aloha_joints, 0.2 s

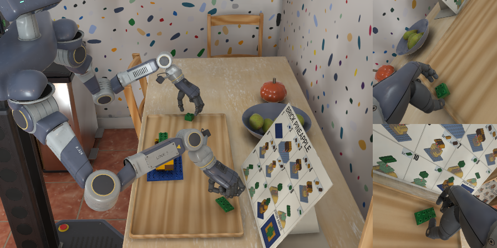R joints 37 61 -77 77 29 -72 55, 626 -215 789, 0 0 -100, 96 -28 0, 22, tips 16 21 107, 17 72 107, 6 44 74, -10 40 66, -22 39 59. L joints 61 37 -49 90 47 -80 -28, 517 321 790, 0 0 -100, -91 42 0, 51, tips 15 -14 124, 24 -79 125, 6 -79 125, -10 -40 66, -21 -39 60. Torso joints 493. Base. Camera 512 -1270 1734, 0 84 -54, 100 -1 -2
[1.062, 0.640, -0.857, 1.572, 0.825, -1.402, -0.493, 0.53, 0.015, -0.014, 0.124, 0.024, -0.079, 0.125, 0.006, -0.079, 0.125, -0.010, -0.040, 0.066, -0.021, -0.039, 0.060, 0.647, 1.066, -1.347, 1.337, 0.511, -1.252, 0.965, 0.23, 0.016, 0.021, 0.107, 0.017, 0.072, 0.107, 0.006, 0.044, 0.074, -0.010, 0.040, 0.066, -0.022, 0.039, 0.059, 0.493, 0.000, 0.000, 0.000]

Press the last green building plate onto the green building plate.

[1.062, 0.640, -0.857, 1.571, 0.825, -1.402, -0.493, 0.53, 0.015, -0.013, 0.124, 0.024, -0.080, 0.125, 0.006, -0.079, 0.125, -0.010, -0.040, 0.067, -0.021, -0.039, 0.060, 0.647, 1.066, -1.347, 1.337, 0.511, -1.253, 0.965, 0.23, 0.016, 0.021, 0.107, 0.016, 0.072, 0.107, 0.006, 0.044, 0.073, -0.010, 0.040, 0.066, -0.021, 0.039, 0.059, 0.493, 0.000, 0.000, 0.000]
